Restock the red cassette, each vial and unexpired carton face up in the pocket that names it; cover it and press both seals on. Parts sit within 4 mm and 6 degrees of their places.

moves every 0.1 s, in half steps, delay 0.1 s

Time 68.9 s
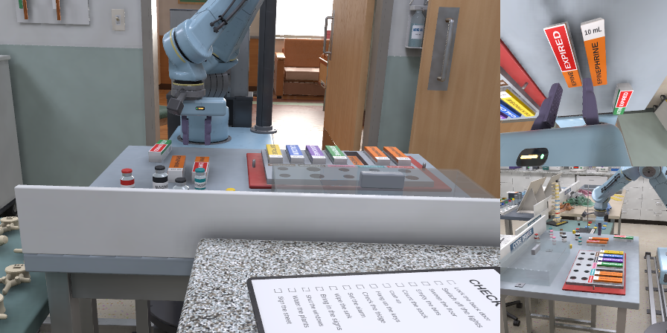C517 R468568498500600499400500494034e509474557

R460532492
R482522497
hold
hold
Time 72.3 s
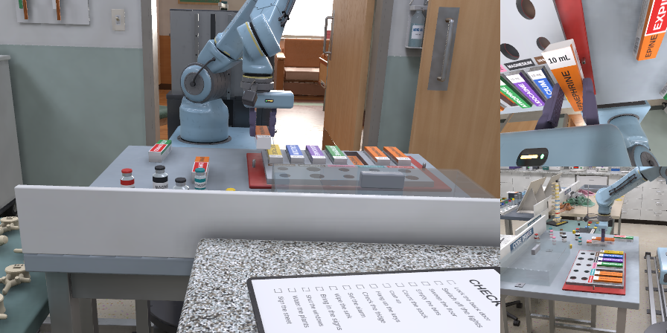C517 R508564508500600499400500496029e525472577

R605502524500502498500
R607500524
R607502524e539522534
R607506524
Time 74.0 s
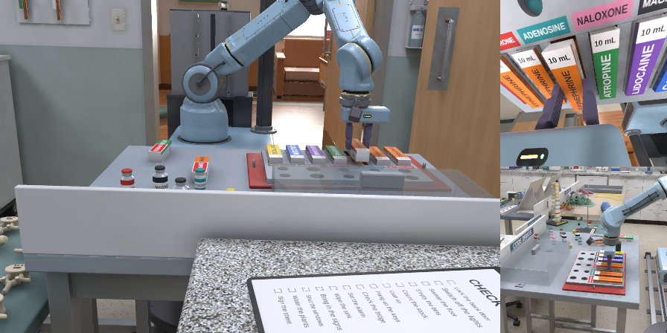C517 R562574521501600499400501497029e545485592

R498510500
R500510500
R500510500
R500510500
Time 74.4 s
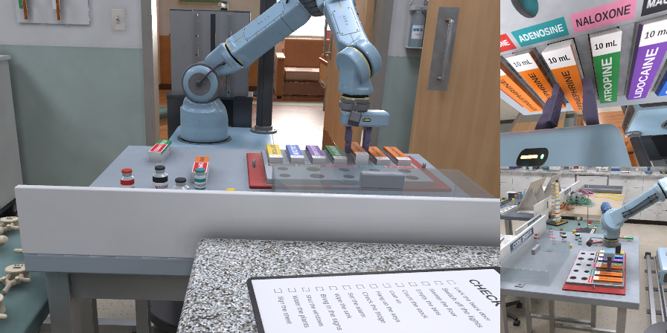C517 R561576521501600499400501497029e545486591

R500510500
R500510500
hold
R500502500
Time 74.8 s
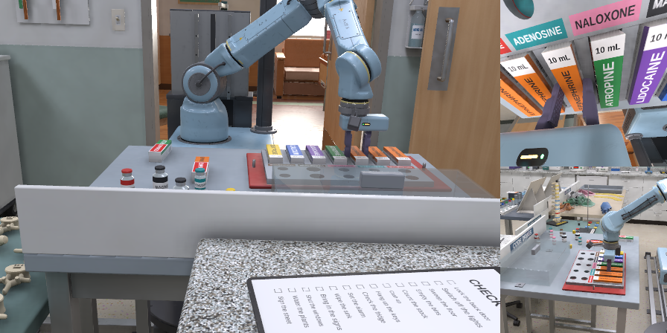C517 R561578521501600499400501497030e546487590

hold
hold
R500502500500500500510
R500502500500500500504
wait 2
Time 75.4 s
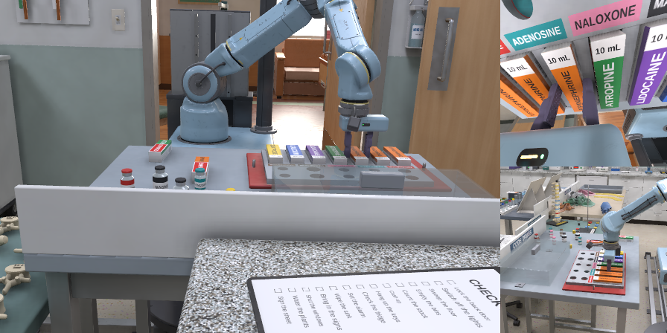C517 R561578521501600499400501497039e546487590

hold
hold
hold
hold
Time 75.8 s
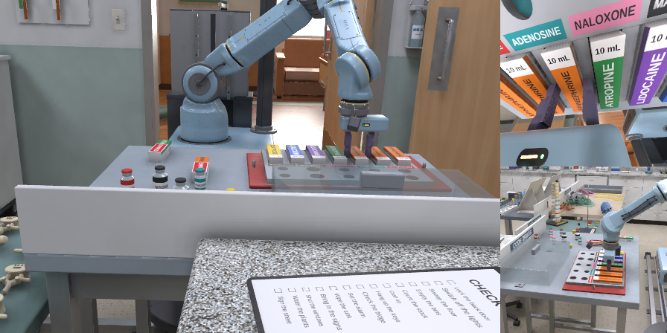C517 R561578521501600499400501497034e546487590

R500498500
R498496500
R498488500
R496470498
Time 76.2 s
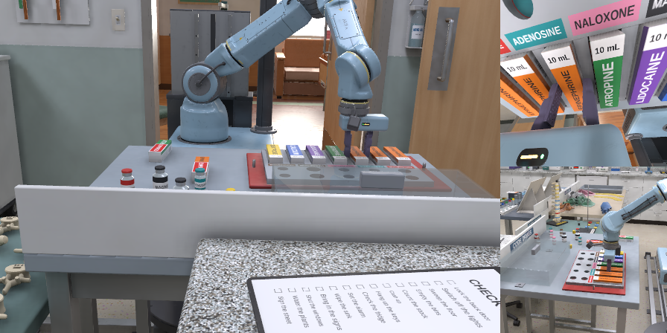C517 R561578521501600499400501497034e546487590

R488450492
R469438477
R448440460
R430454445
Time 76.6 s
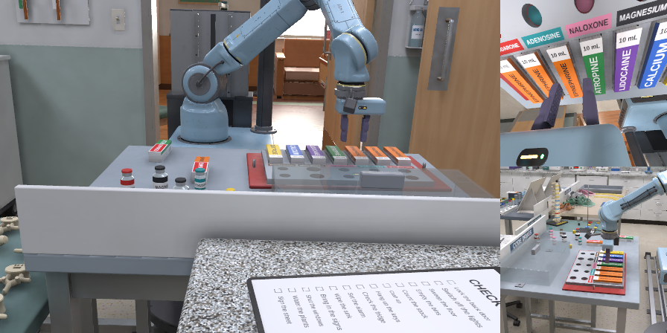C517 R556567517501600499400501497034e542482590

R419472437
R415486434e476500445
R415494434e478504443
R415498434e476506439
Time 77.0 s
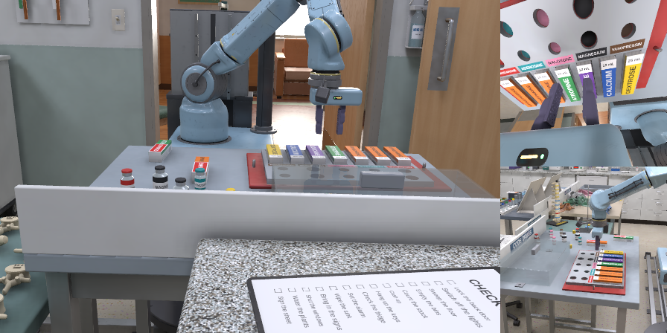C517 R539561504501600499400501497034e535479581

R413500434e473508435
R413500434e469512435
R413500434e465516432
R415500434e463518434
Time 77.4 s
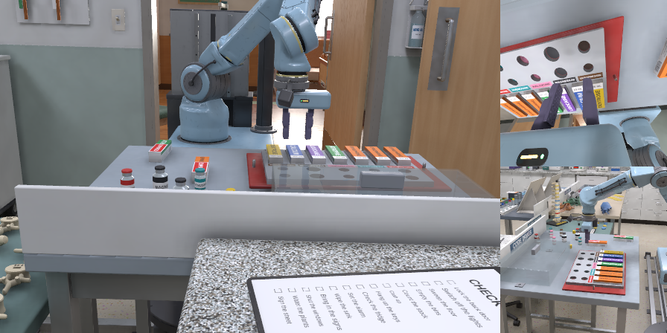C517 R520561489501600499400501497034e529481567

R415500434e461518432
R417502436e457520434
R415500434e453524434
R415500434500502500500
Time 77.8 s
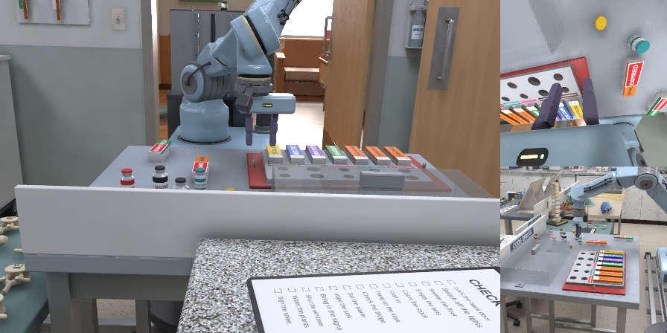C517 R501561475501600499400501497034e520485552

R415500434
R417502436
R415506434
R418512439
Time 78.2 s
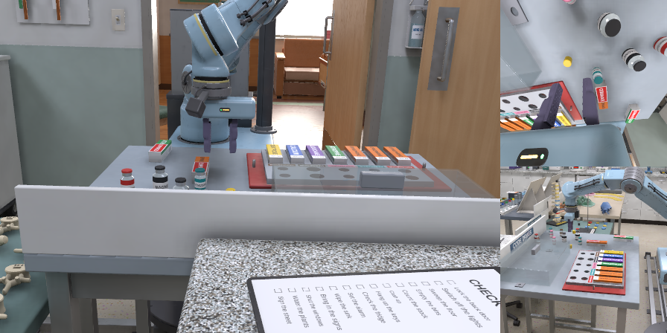C517 R482561460501600499400501498034e508491538

R426516445
R448522462
R473520479
R490512492
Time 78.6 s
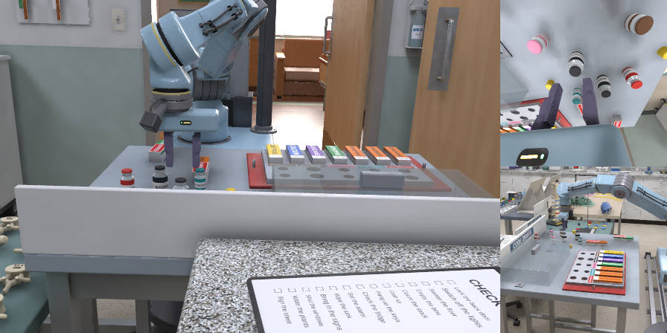C517 R469565450501600499400501498034e495500527

hold
R500500500
hold
R500500500500500500506
hold
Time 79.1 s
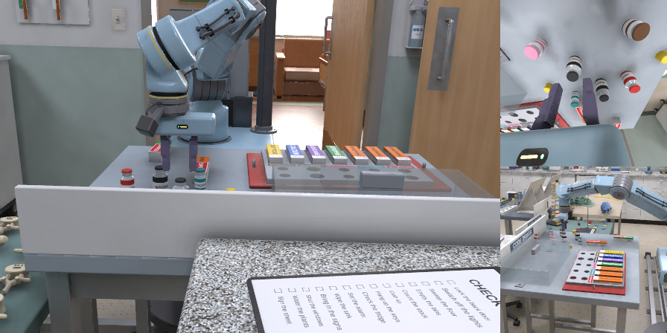C517 R468566449501600499400501498034e494501525

hold
hold
R500504500
R502516498
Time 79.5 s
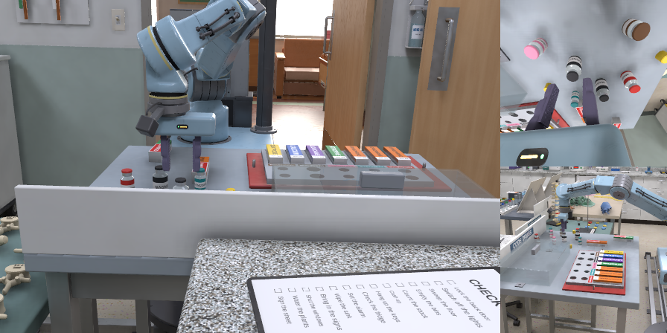C517 R468566449501600499400501498040e494501525

R504526498
R502532498
R502532500
R502534500
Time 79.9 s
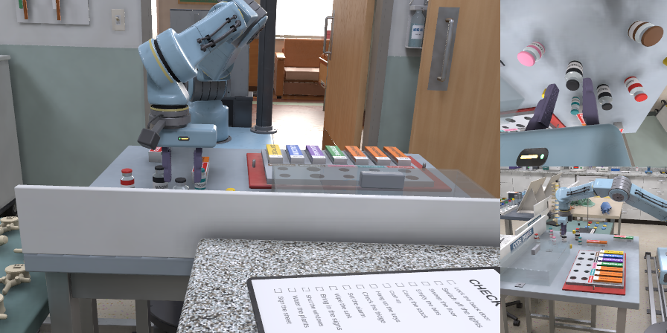C517 R468571449501600499400501498040e495504524

R502532500
R500528500
R500522500
R500512500
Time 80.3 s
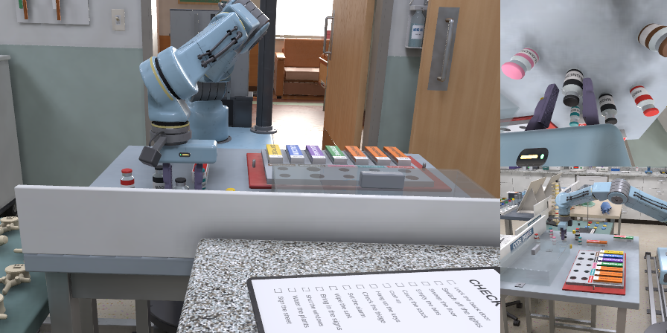C517 R469578449501600499400501498040e496507523

hold
hold
R500500500500500500486
hold
hold
